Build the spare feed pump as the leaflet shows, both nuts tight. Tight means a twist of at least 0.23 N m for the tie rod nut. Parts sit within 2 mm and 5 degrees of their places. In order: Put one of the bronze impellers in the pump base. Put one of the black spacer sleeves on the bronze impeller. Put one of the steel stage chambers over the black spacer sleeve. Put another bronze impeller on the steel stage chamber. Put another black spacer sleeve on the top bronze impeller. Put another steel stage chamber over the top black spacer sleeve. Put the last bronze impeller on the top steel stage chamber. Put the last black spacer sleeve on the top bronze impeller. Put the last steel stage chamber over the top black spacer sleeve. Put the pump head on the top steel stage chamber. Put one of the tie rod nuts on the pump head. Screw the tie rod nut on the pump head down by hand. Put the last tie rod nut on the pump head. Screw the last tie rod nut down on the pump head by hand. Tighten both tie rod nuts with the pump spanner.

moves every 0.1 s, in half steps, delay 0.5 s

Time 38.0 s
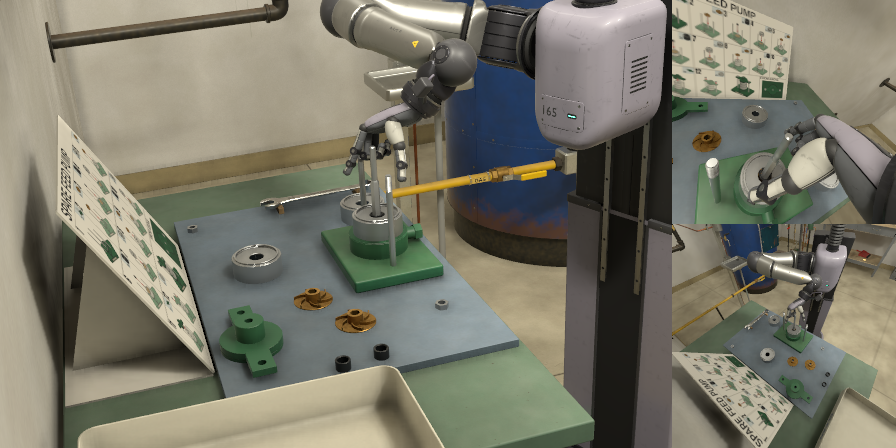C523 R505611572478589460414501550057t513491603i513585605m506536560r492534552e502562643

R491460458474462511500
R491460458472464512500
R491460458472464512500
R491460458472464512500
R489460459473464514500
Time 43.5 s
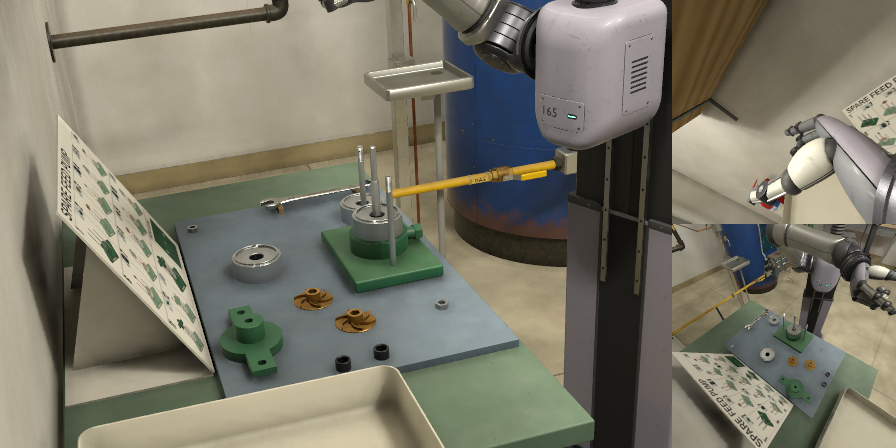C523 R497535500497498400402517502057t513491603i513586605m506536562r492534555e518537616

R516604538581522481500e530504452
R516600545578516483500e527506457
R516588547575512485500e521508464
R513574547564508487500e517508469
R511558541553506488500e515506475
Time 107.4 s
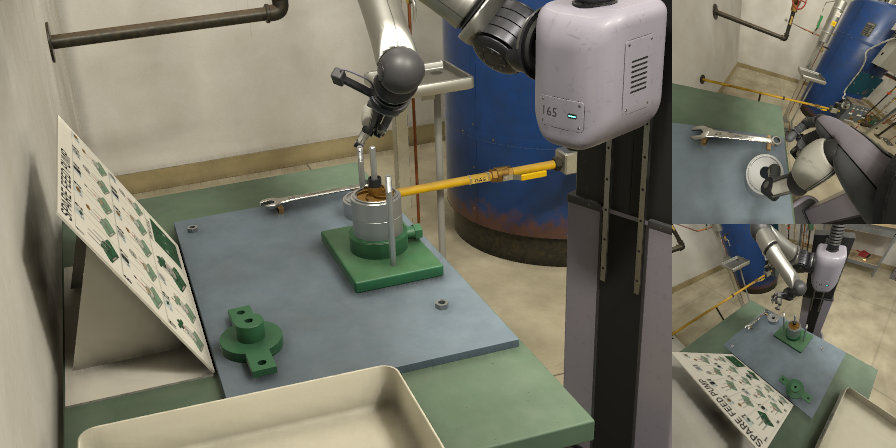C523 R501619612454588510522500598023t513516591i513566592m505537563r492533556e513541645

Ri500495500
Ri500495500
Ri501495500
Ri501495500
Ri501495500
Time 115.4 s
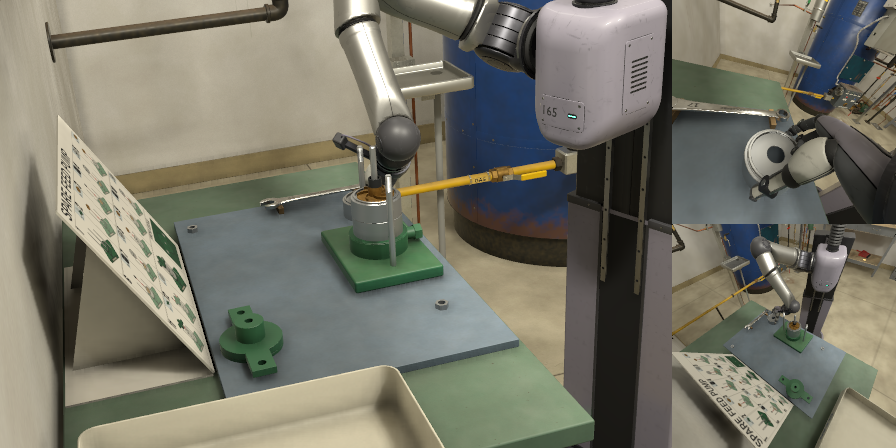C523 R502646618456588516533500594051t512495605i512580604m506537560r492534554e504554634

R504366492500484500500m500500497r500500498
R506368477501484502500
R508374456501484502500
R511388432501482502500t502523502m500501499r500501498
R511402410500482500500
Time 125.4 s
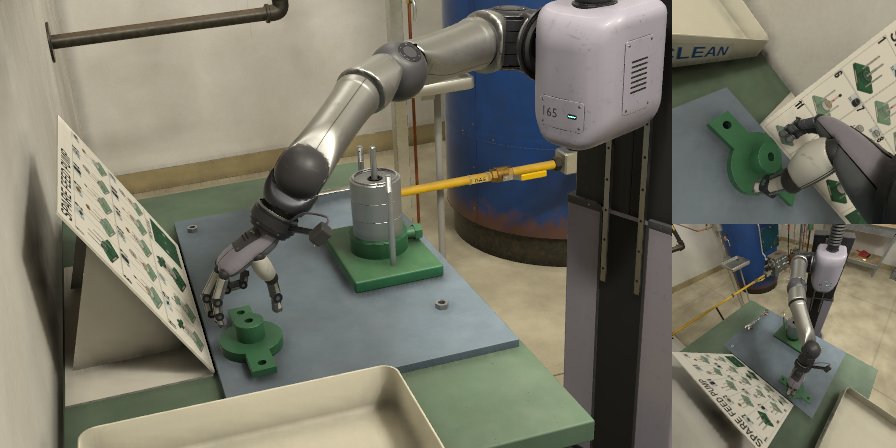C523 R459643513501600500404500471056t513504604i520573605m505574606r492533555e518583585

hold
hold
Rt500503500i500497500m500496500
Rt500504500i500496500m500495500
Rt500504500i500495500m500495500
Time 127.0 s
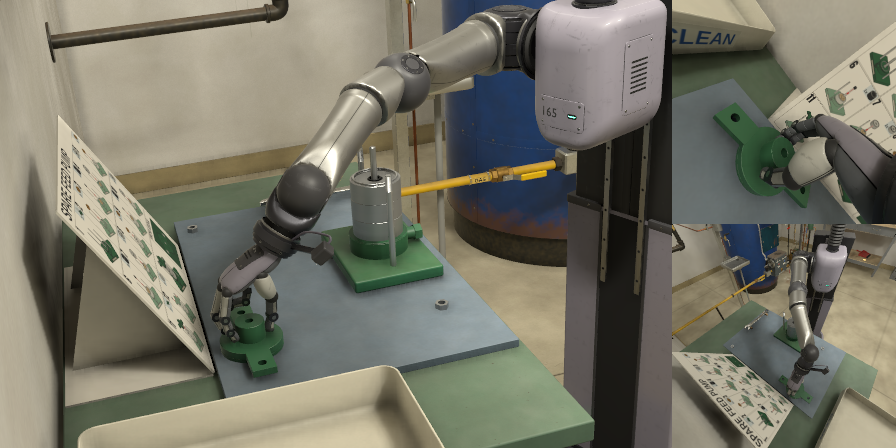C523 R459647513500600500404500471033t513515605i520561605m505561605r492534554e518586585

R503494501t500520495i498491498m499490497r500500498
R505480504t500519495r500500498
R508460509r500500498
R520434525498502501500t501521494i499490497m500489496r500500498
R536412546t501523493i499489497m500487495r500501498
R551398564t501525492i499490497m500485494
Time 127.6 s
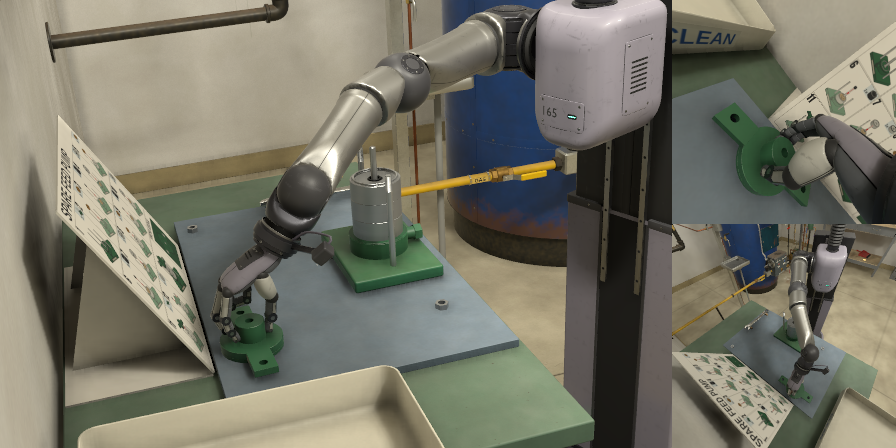C523 R459647513500600500404500471032t513516604i520560605m505561605r492534551e518586585

R564406575t502519493i499490498m500488496
R566410578502500499500i499492498m500492498r500501499
R560422570t498487507i501504503m501504505r500499508
R541446549t498488507i502503503m501504505r500499508
Rt498491506i501501502m500502504
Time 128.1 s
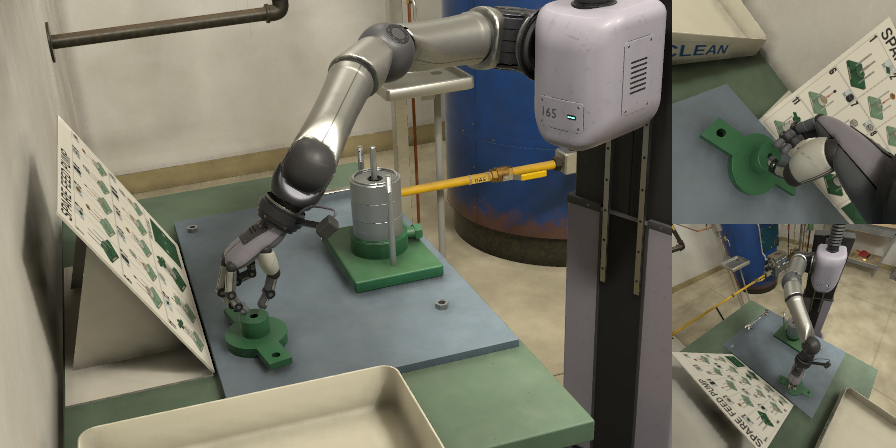C523 R463635519500600499404499472001t514537599i519550602m505549601r492534548e512570594

Rt499500502i501497500m500497501
Rt500504500i500495500m500495500
Rt500505500i500495500m500495500
Rt500503500m500498500
R497506492500498500500t500489500i500509500m500512500
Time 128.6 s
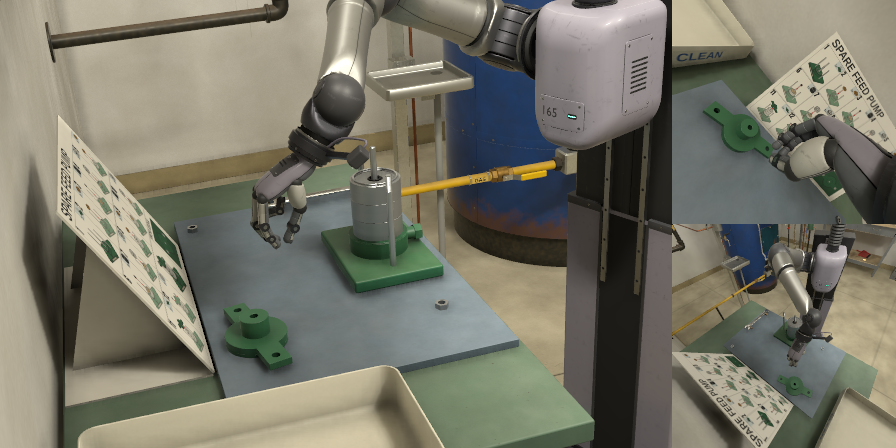C523 R473621531500600499404500472006t513531604i520550605m505548605r492534555e510553609

R486518480500494500500t500480500i500515500m501521500
R473536465500488500500t500473500i500521500m500523500
R463552453500484500500t500477500i500523500m500522500
R459560448501482502500
R459562448501480502500
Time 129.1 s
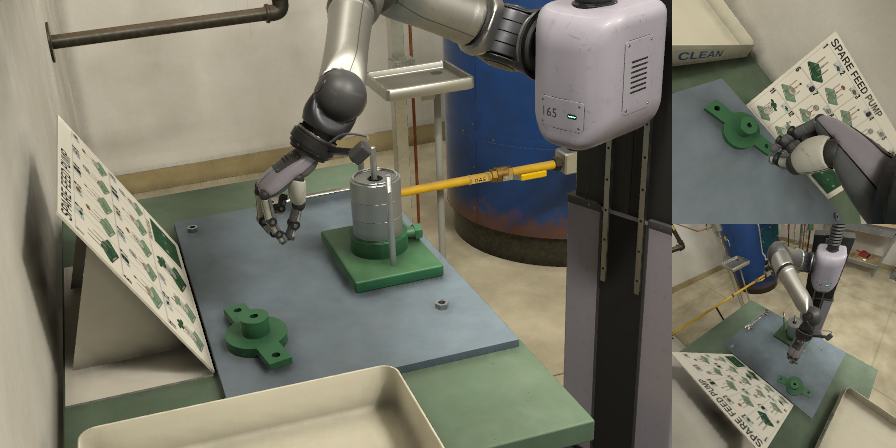C523 R473621530500600500404500472007t513530605i520550606m505550605r492534556e510553609

R464554452498482501500
R470546460498486501500
R478534471498490501500
hold
R496508491
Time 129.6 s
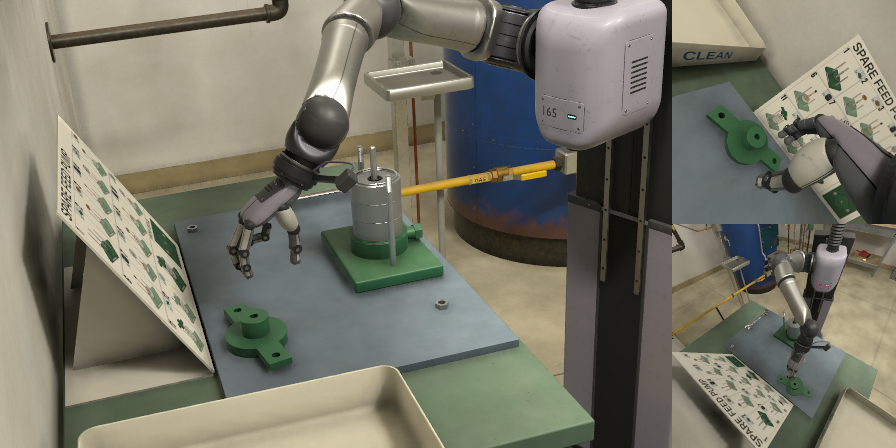C523 R466631522500600501407501462058t512504605i520575606m506575605r492534556e510564600

hold
hold
hold
R501500502m500499500
R502512499t500503500i500499500m500498500
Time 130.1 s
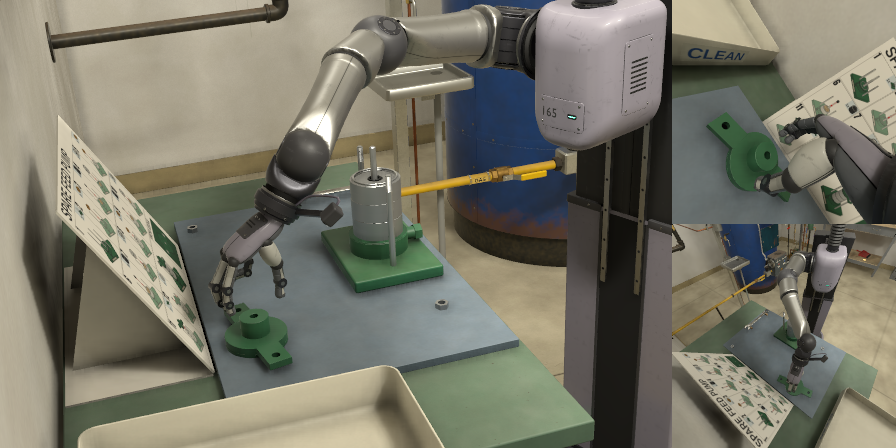C523 R461638516500600500410500456060t513503605i520576606m506576605r492534556e511574595

R500526500t501517499i499492500m499492499r500500498
R501536497t500502500i500499500m500498500r500500499
R501540497t501517498i499490500m500490499r500500499
R501534497t500495500i500501500m500501501r500500501
R502526499i500501500m500502500
R500514500t499490500
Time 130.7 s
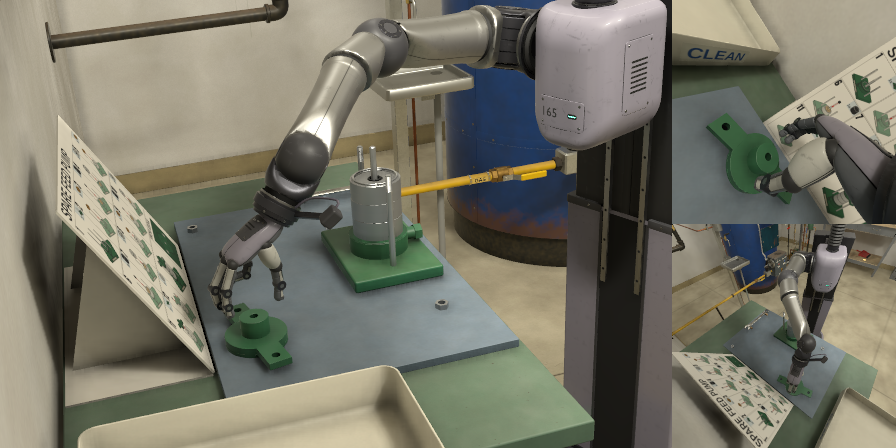C523 R461639516500600500410500456053t513508605i520574606m505573605r492534555e511575594

Rt499495500
R503502501t500498500
hold
hold
hold
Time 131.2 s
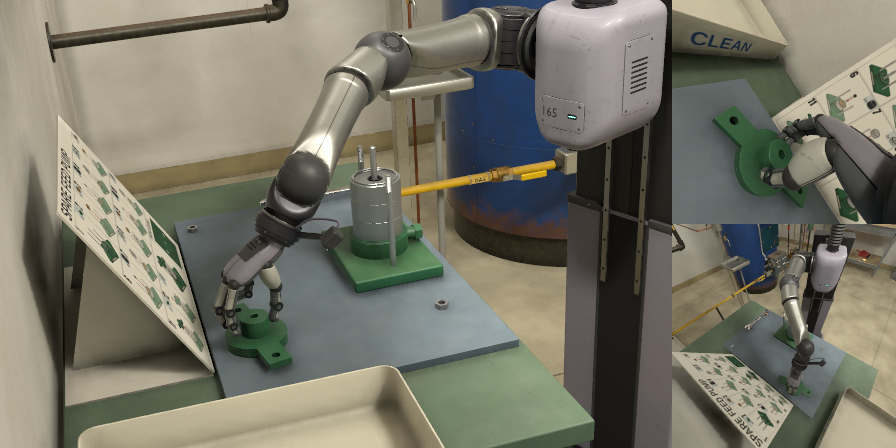C523 R461646516500600500410500456050t513509605i520571606m505571605r492534555e512580592

Rt500505500i500496500m500495500
hold
Rm500495500
Rt500504500i500496500m500495500
Rt500504500i500495500m500495500
Rt500504500i500495500m500495500
Rt500504500i500494500m500495500
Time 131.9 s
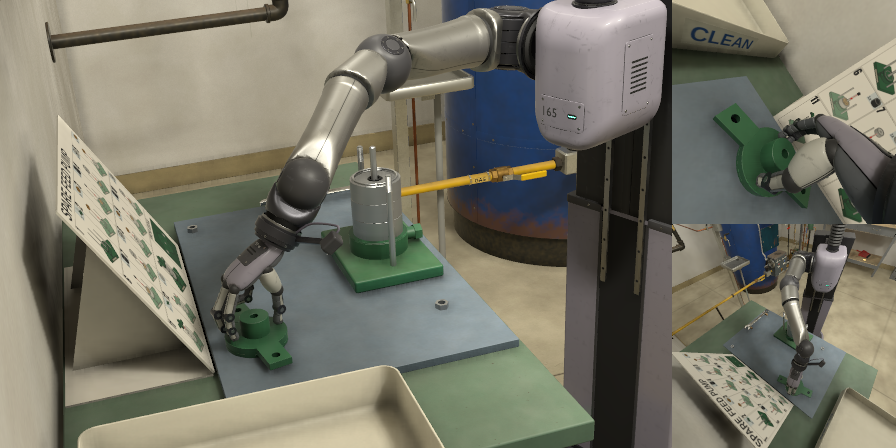C523 R461647516500600500410500456049t513508605i520570606m505570605r492534555e512580592

Rt500501500i500494500m500495500
Rt500499500i500494500m500501500
Rt500506499i500497499m500497499
Rt501518496i499492498m500492497r500500498
Rt501523494i499490497m500489496
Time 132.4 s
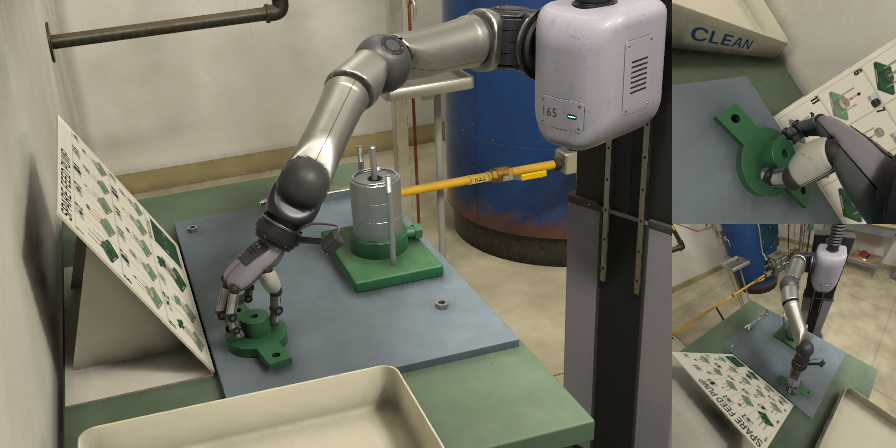C523 R461647516500600500410500456037t513514605i520563606m505562605r492534555e512580592

Rt501521495r500500497
Rt501521495i499488497m499488497
R503494501t501524494i499487497m499487497r500500498
R503490501t501527492i498486496m499486496r500500498
R503482501t500521494i498489497m500489496r500500498
R503474501t500522494m500488496r500500498
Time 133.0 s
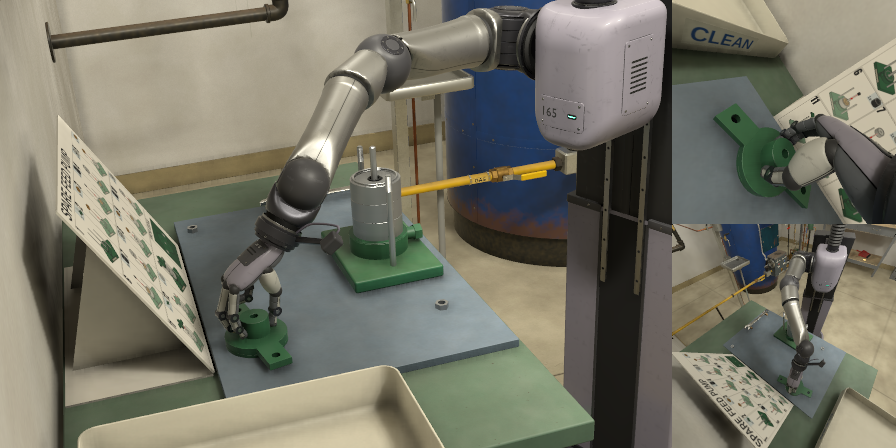C523 R461647516500600500410500456031t514516604i520559605m505561605r492534552e512580592

R503462501t501525492i499487496m500487495r500500498
R503450501t501528491i499486496m500485494r500501498
R506440505t502529490m500484493r500501498
R512428514500502500500
R526422531500504500500r500501499
R544414550500506500500
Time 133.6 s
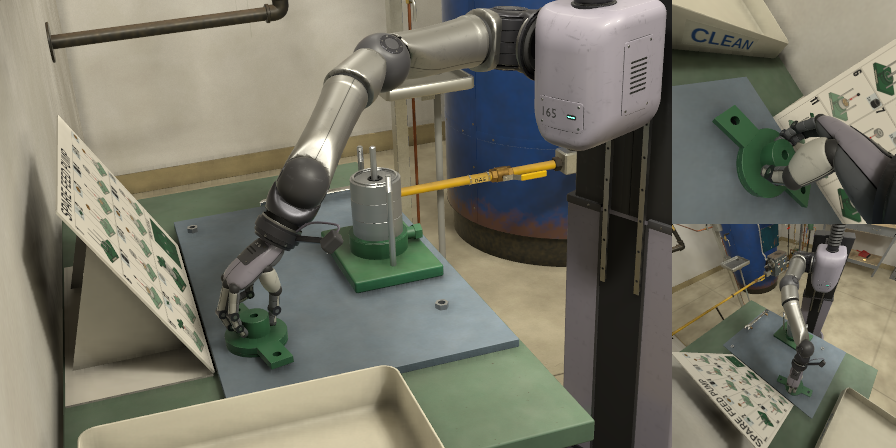C523 R461645516500600500410500456030t513517604i520558605m505561606r492534550e512578593

R558408570501508502500
R567404580501508502500
R571402585500508500500
R572402584500508500500
R572402584502508499500
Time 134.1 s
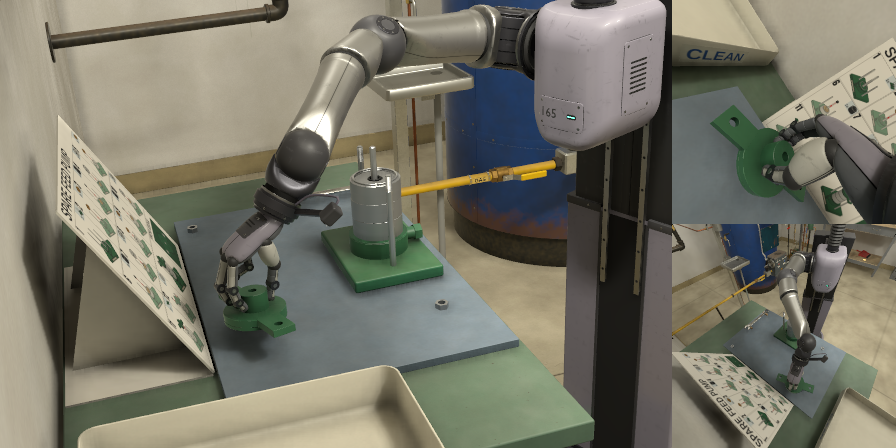C523 R463632519500600500410500457029t513517604i521558605m505561606r492536547e510568599

R572402584502508499500
R574406587502508499500
R577410590500508500500
R579422594500510500500
R584434598502510499500
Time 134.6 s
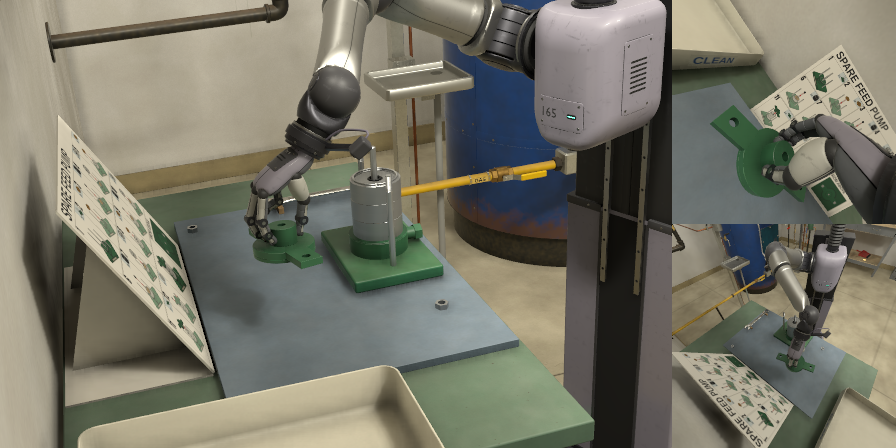C523 R476614535500600500407500462029t513517604i521558605m505561606r492536547e510549617

R584452598502510499500
R582466594503508501500
R572480584503506501500
R560490570502506499500
R544496550502504499500
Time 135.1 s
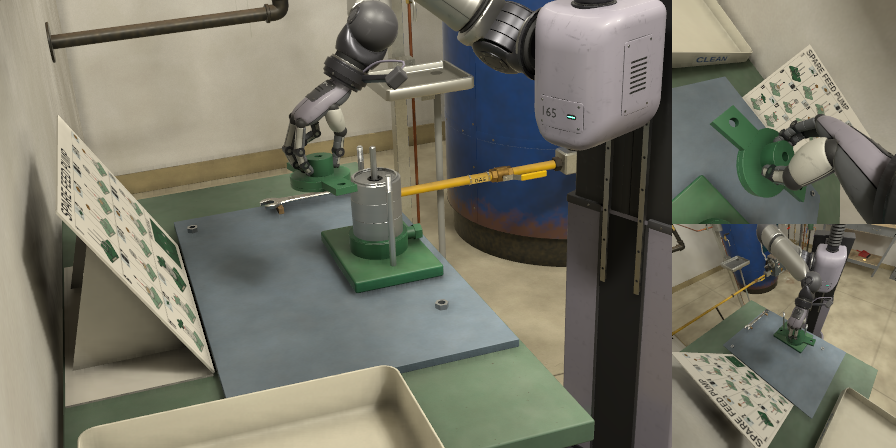C523 R489600552500600499405500467029t513517604i521557605m505561606r492536547e515538636

R528496530
hold
R508494504
hold
hold
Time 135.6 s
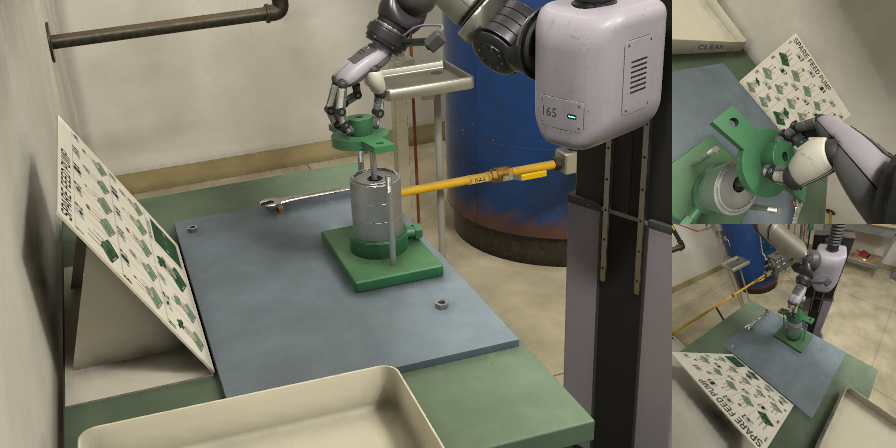C523 R503595569500600500404500472029t513517604i521557605m505561606r492536547e519536651

hold
hold
hold
R503494498t503528491i497486496
hold
hold
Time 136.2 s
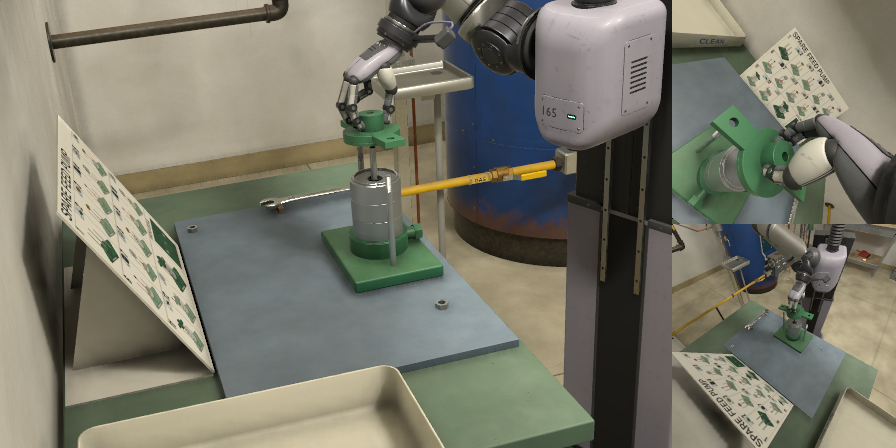C523 R505596572500600500404500473029t513517604i521557605m505561606r492536547e519537652

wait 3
R504498495508500502500
R505502489516500501500
R504506488516502501500
R503508491510504500500
R503508498
R503508501500506500500
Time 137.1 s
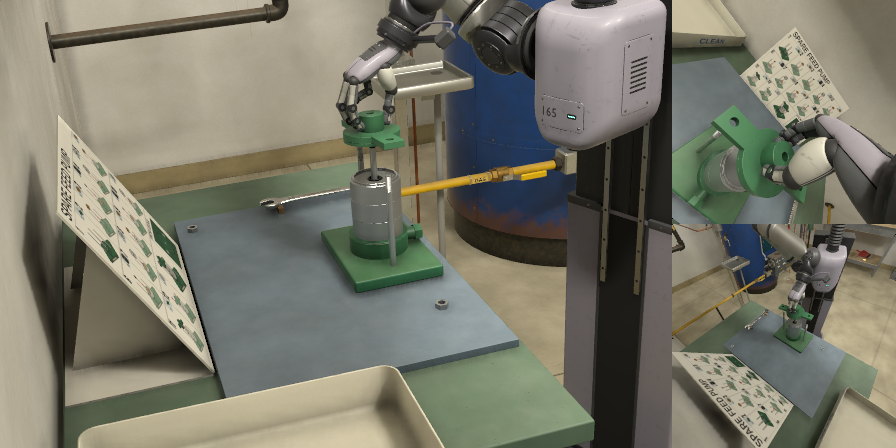C523 R505596571500600500404500473029t513517604i520558605m504560606r492536547e519536652

R503508501500508500500
R503510501500508500500
R503510498501508502500
R504510499501508502500
R504508499
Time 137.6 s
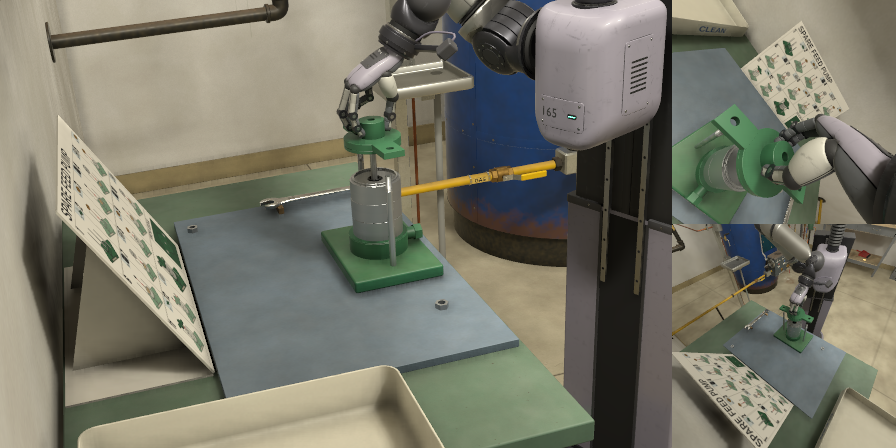C523 R505598570500600508403502475029t513517604i520558605m504560606r492536547e519535646

R504508499500506500500
hold
hold
hold
hold
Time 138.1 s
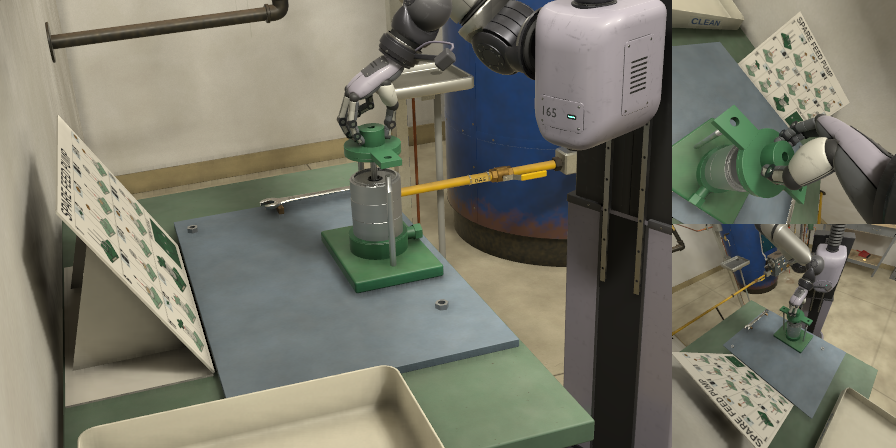C523 R505601570500600508402502480029t513517604i520558605m504560605r492536547e519534644

R503494498
hold
hold
hold
R504496499
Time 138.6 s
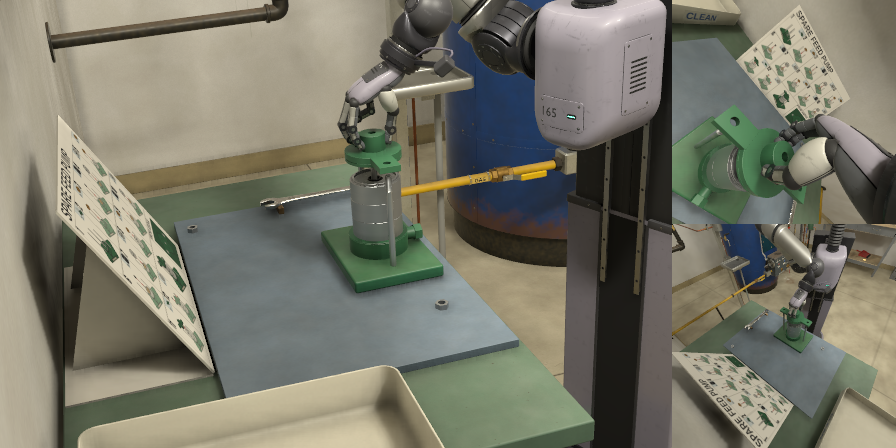C523 R505603570500600508402502482029t513517604i520558605m504560605r492536547e519534643

R502498499500498500500t501528491m501484493
R502500499502496499500
R502500499
R504504499
R504506499
R504508499
R504508499
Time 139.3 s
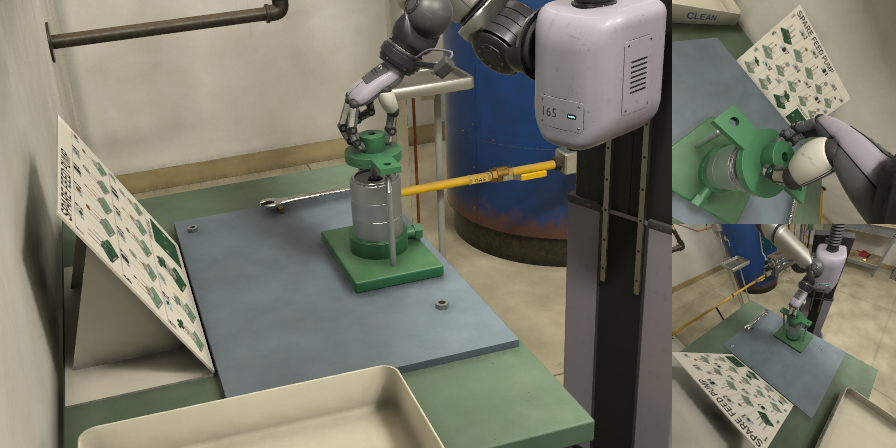C523 R505604570501600508402502481029t513517604i520557605m506560605r492536547e518535643

R504508499t503529490i497487496
R504514499
R502494499
R502492499
hold
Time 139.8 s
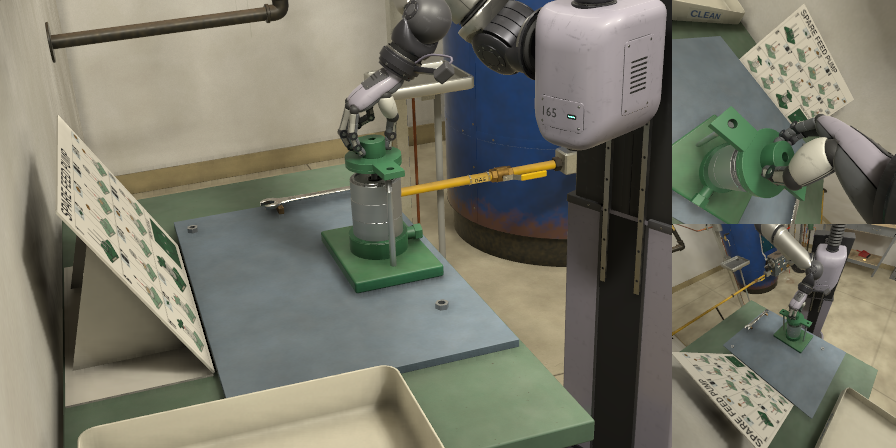C523 R505605570501600508402502480029t512517604i520557605m506560605r492536547e518535643

hold
hold
hold
hold
hold
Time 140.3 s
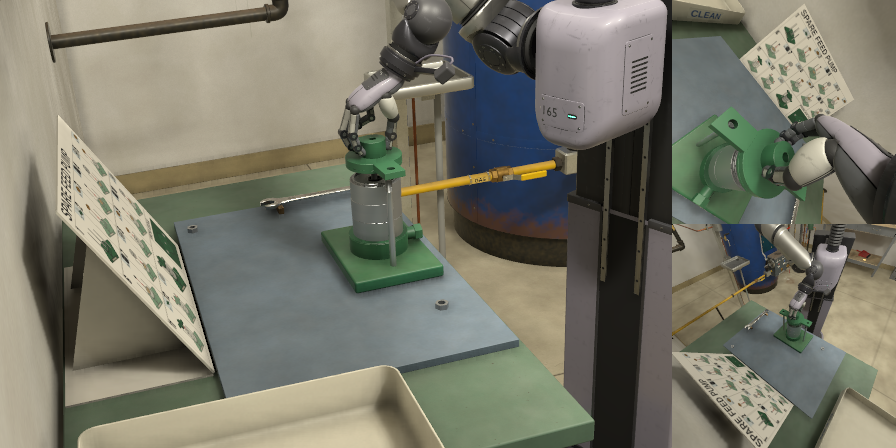C523 R505605570501600508402503480029t512517604i519557605m506560605r492536547e518535642

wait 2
R504494499500502500500t504529490i499488496
R504494499500504500500
hold
R503494498499506503500
hold
R502496499500506500500
R502496499500504500500
R503496498500504500500
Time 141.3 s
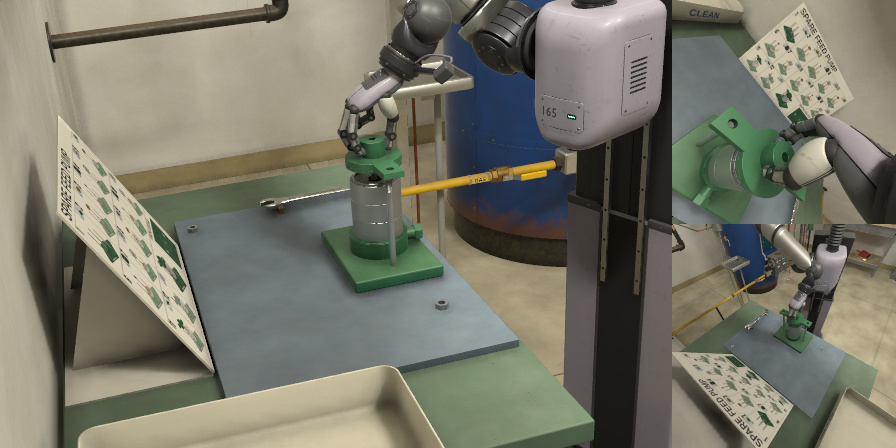C523 R505605570501600508402503482029t513517604i520557605m506560605r492536547e518535642

R503500498
R504504499
R504508499
R504508499
R504510499
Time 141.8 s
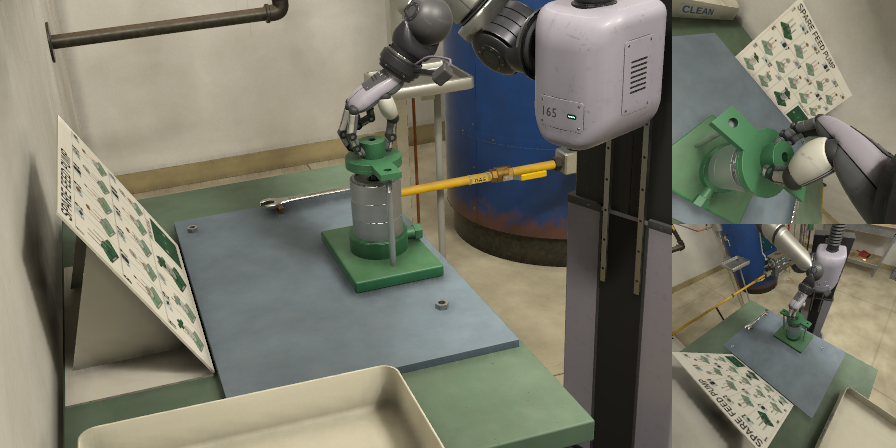C523 R505606570501600508401502485029t513517604i520557605m506560605r492536547e518535641

R504508499
R504510499
R504510499t504529490
R504510499
hold
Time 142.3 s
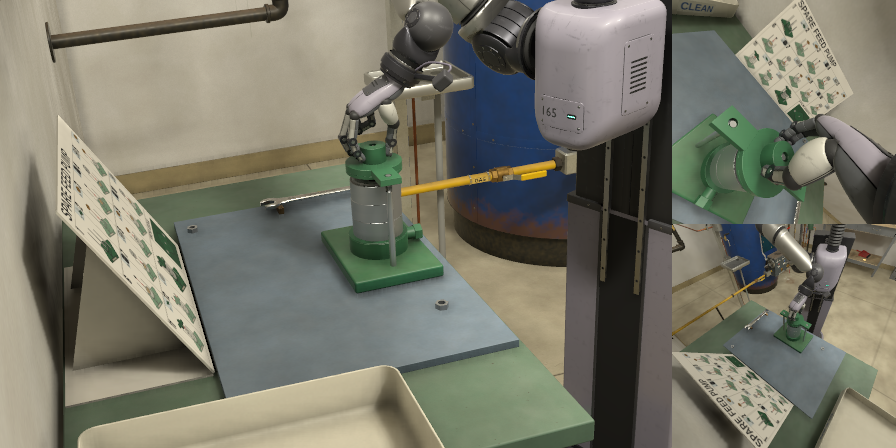C523 R505609570501600508401502485029t513517604i520557605m506560605r492536547e518535640

hold
hold
Rt503525492i498489497m499486494
R502500499t501511498i499495499m499494498
Rt500499500i500501500m500501500
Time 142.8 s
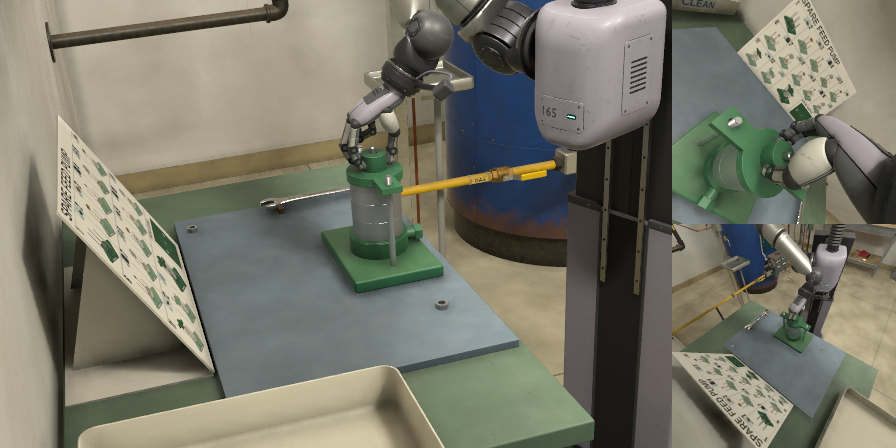C523 R505611570501600508401502485029t514517604i520557605m506560605r492536547e517536639

R502496499t500498500i500502500m500502500
R502476499t500497500i500503500m501503500
R502456499t500497500i500504500m501503500
R503436501t500491500i500510500m500509500r500499503
R503432501t500487500i500515500m499513500r500498505
R504448499t499490500i500513500r500498505
Rr500499505
hold
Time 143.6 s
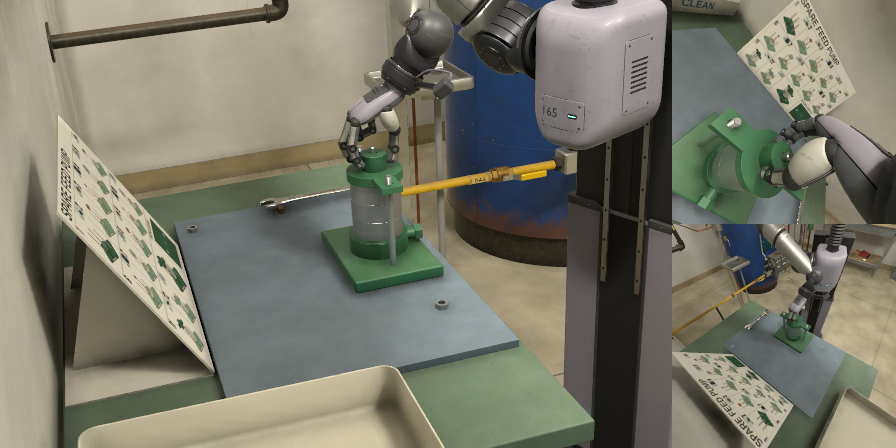C523 R505607570501600508401502485038t513513604i520562605m507565605r492536547e518535640

hold
Rr500500501
R502498499
hold
hold
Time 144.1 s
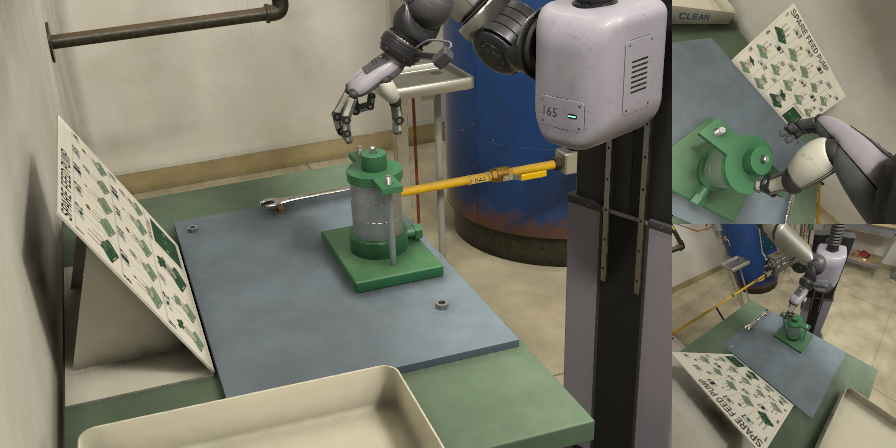C523 R505600570501600508401502485063t512501605i520576605m506577605r492533555e520533643

R499498498
hold
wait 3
Ri499501500m500499500
Rt500498500i498504500m499489497
Rt500493500i495508500m498470485
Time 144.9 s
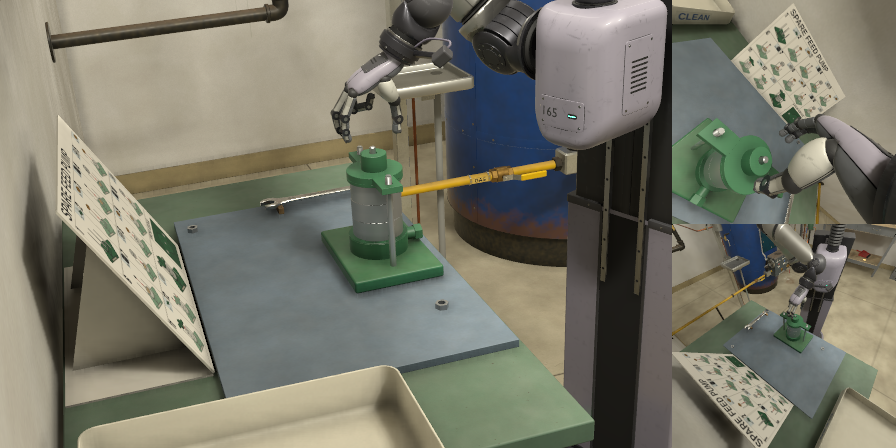C523 R505599570501600508401502485063t512501605i520576605m506577605r492533555e520533643

Rt500490499i494510499m499465469
Rt501491499i495508499m501473462
hold
Rt500497499
Rm500499496
hold
Rm500500499
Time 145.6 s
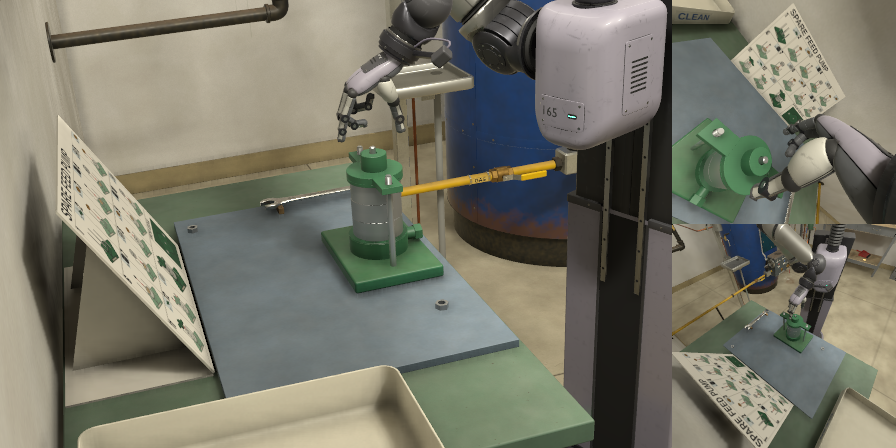C523 R505599570501600508401502485059t512492604i514588604m504540576r492533555e520533643

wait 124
R515498475500504500500t500508501i499494501
R529496451498510501500t500513498i499488494
R545500421498516501500t500516491i500488491
R557510403497522502500t500513487i500492488
R561528395497526502500t500510489i500492490
R562546397494528502500t501510494i501490494
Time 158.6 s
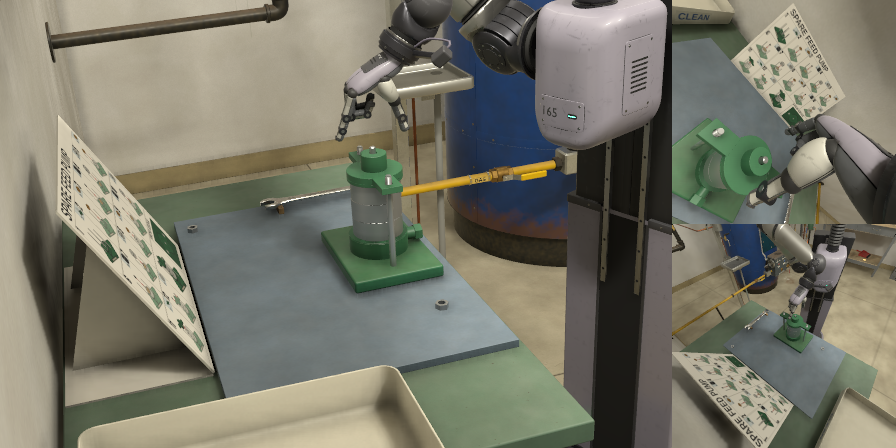C523 R505599570501600508401502486060t513489603i513587605m505536562r492533555e520533642

R558570407494528502500t500505499i501494498m500500499
R549590420494528502500t500502500i500501499m500501500
R539606437496528501500t500501499i500497499m500501500
R530618452496526501500t501510497i502488496m500500499r500501499
R524624464497526502500t500501500i500497500m500499500r500500501
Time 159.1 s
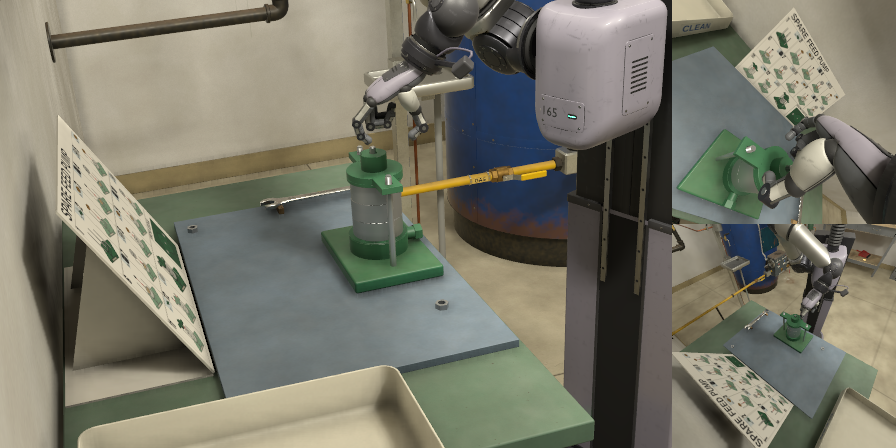C523 R515602552501600506400501501027t513512591i513567592m505536562r492533555e525530619

R520626469495524503500t500505499i500496499m500499500r500501500
R518620473495522503500t500497501i499505502m500500501r500500501
R517612476494520502500
R515594480496518501500
R511576485498514501500
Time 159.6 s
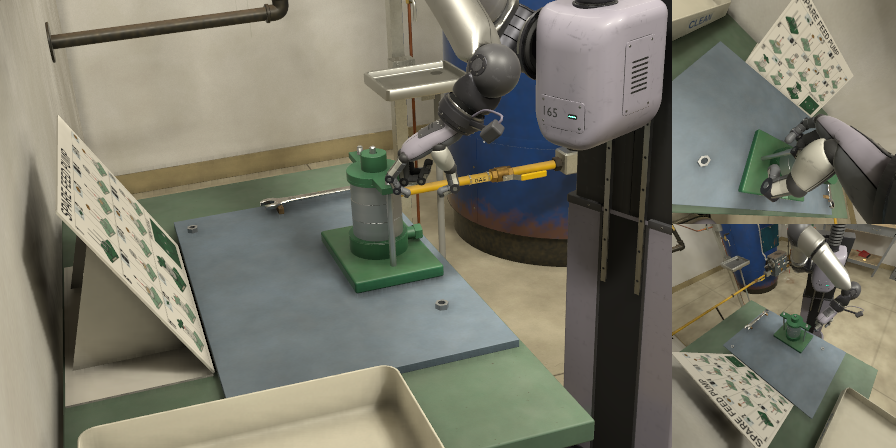C523 R523623539501600503402500520015t514519590i514557590m505537562r492534555e529540595

R508550490498508501500t500499500
hold
R503510498
hold
hold
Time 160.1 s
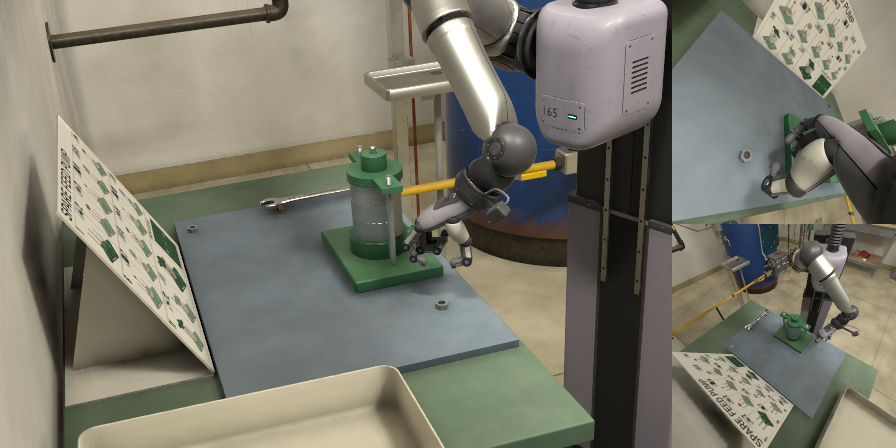C523 R526645534500600500406500534020t514517590i514562592m505537562r492534556e532554582

hold
hold
hold
R501498502500502500500
hold
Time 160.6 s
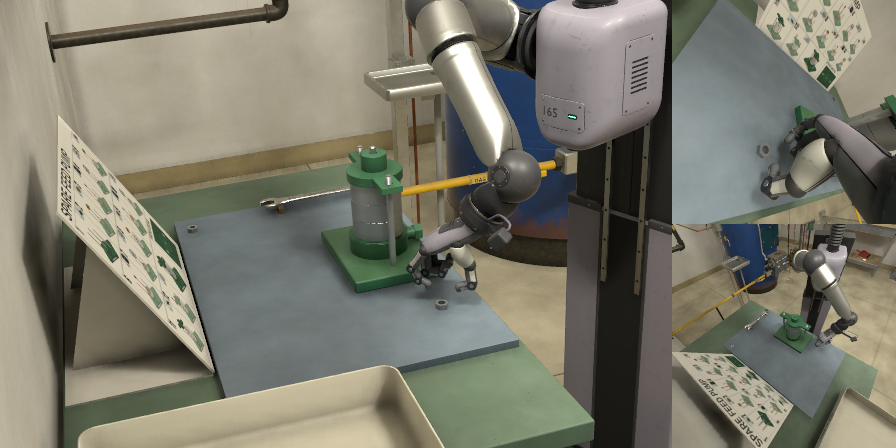C523 R527649533499600500406500535021t514516590i514562592m505537562r492534556e532557580

hold
R501500502500500500500
hold
hold
R501498502
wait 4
R498514494500498500500t500502499i500498499e494518495
R495528486t500509498i501491497m500500498r500500498e489536491
R495536482t500503500i500497499m500500499r500500499e489544488
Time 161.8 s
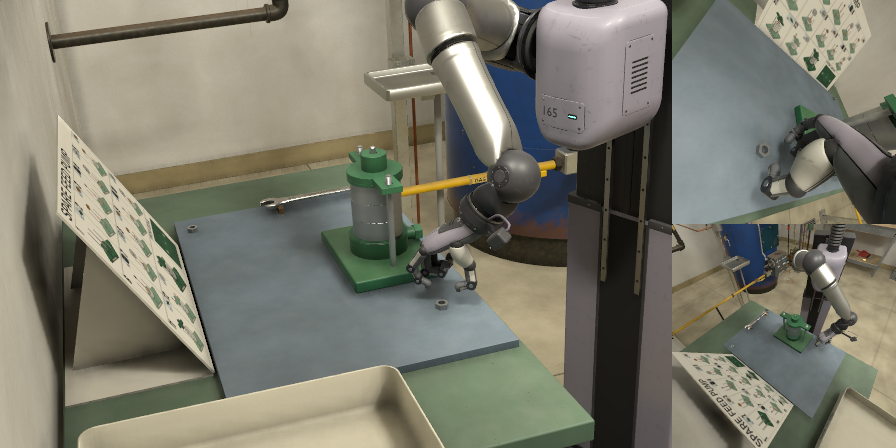C523 R527649534500600500407500536021t514516590i514562592m505537562r492534556e532557581

R496532483500498500500t501509498i501491497m500500498r500500498
R498520489t500498501i500500501m500500501r500500501
R499510496i499503502
hold
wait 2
Rt501504500i500496501
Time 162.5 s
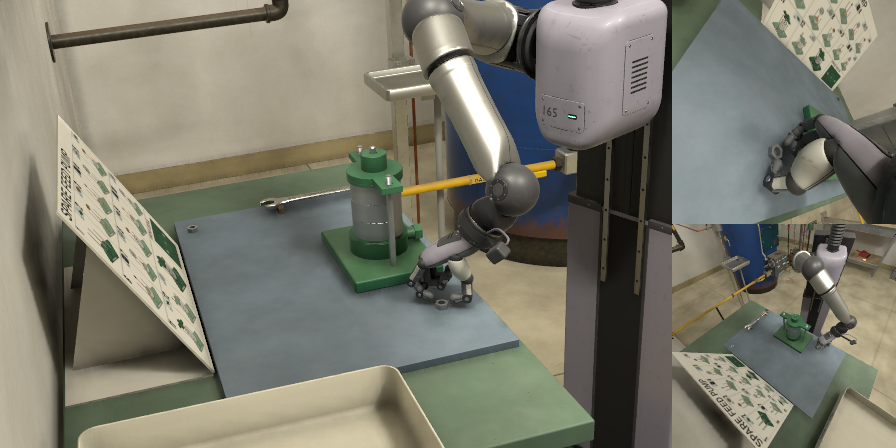C523 R526654531500600500406500534010t514524589i515555589m505537561r492534554e531563579

hold
Rt501504500
Rt500503500i500495500
hold
Rt500502500i500495500
Rt500499500i500499500
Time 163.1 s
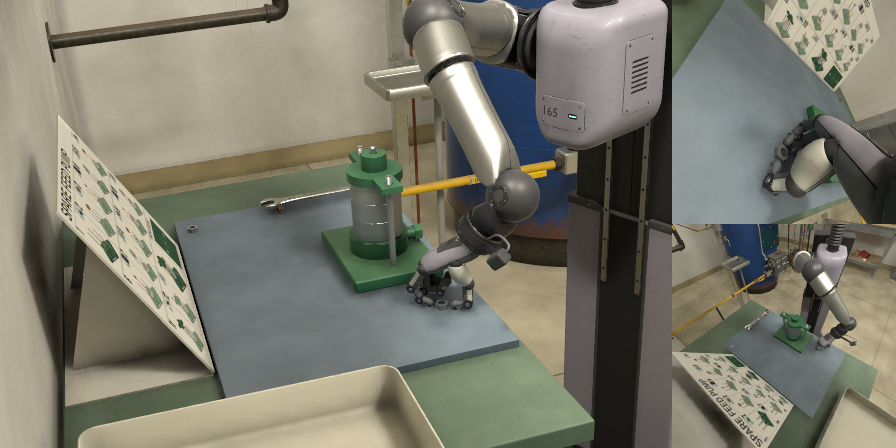C523 R525654531499600500406499534013t514521590i514556591m505537562r492534555e531563578

Rt500502499i500498499m500500499r500500499
Rt501505498i501496498m500500497r500500497
hold
R503490501t501506498i501494498m500500497
R503470501500498500500m500500497r500500498
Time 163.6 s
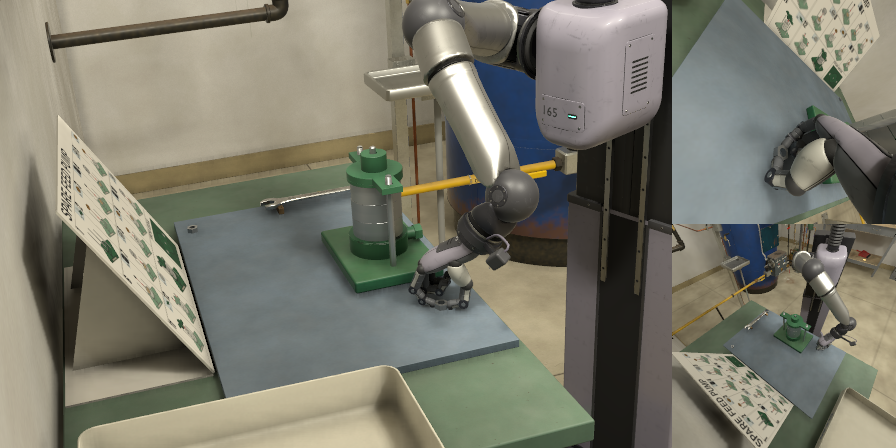C523 R525654531499600500406499534007t514524591i515551591m505537562r492534555e531563578

R500440500500496500500r500500498
R500410500m500500497r500500498
R500386500500494500500i501494497r500500498
R501372502500494500500
R501366504500494500500m500500498r500500498
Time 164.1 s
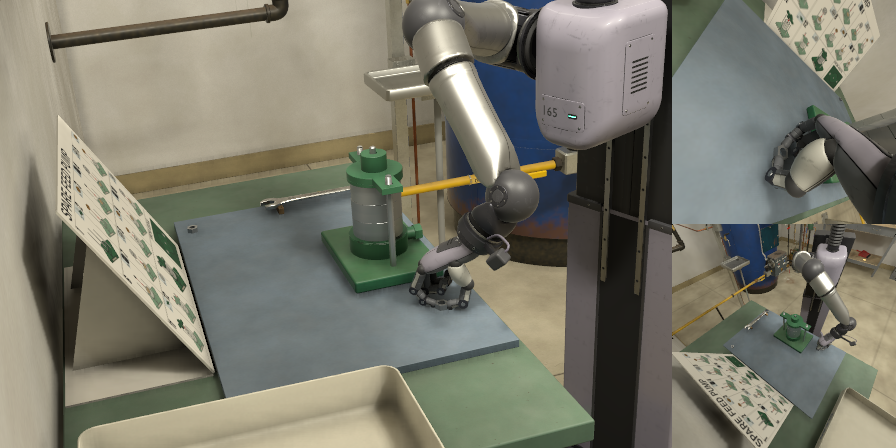C523 R526653531500600500406500534006t515525590i515551591m505537558r492534552e531563579

R500362510500494500500
R493368525500494500500
R483376546500492500500m500501499r500501499
R474394571500492500500
R465416594500492500500
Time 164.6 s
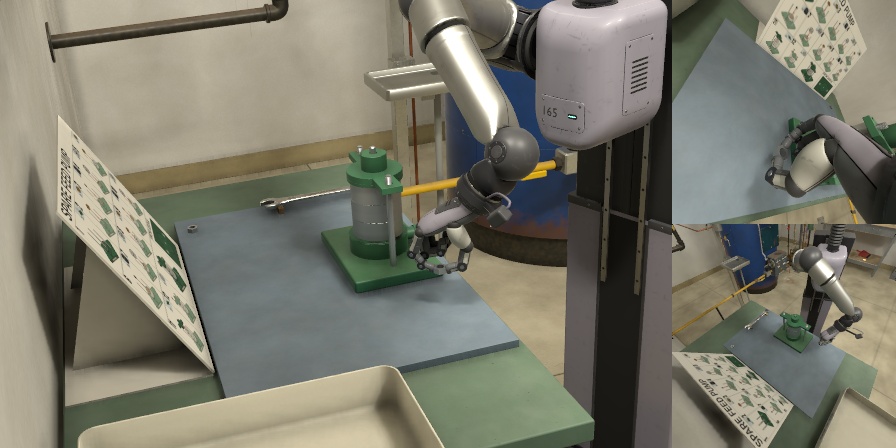C523 R525632531500600500405500530006t515525590i515551591m505537555r492534549e530550586

R459438610500494500500
R455454618501494502500r500501499
R452470625503494501500
R452484625503494501500
R452500628502494499500
